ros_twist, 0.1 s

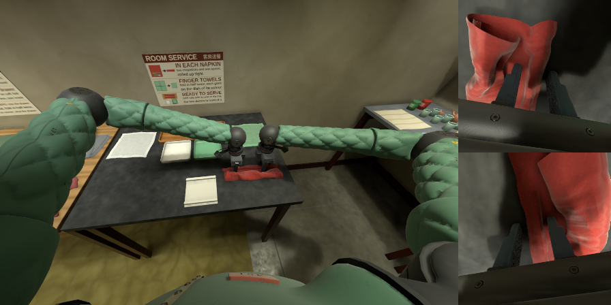R 620 -246 813, -1 -1 -100, -100 1 1, 34. L 624 -101 813, 0 0 -100, 100 -1 0, 34. Base. Head -7 46. Camera 144 -14 1439, 68 -8 -72, -12 -99 0

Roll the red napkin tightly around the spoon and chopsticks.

right_twist: {linear: {x: -0.006, y: -0.001, z: -0.006}, angular: {x: 0.00, y: 0.00, z: 0.00}}
right_gripper: {position: 0.034}
left_twist: {linear: {x: 0.000, y: 0.000, z: 0.000}, angular: {x: 0.00, y: 0.00, z: 0.00}}
left_gripper: {position: 0.034}
cmd_vel: {linear: {x: 0.000, y: 0.000}, angular: {z: 0.00}}
head: {pan: 0.00, tilt: 0.00}
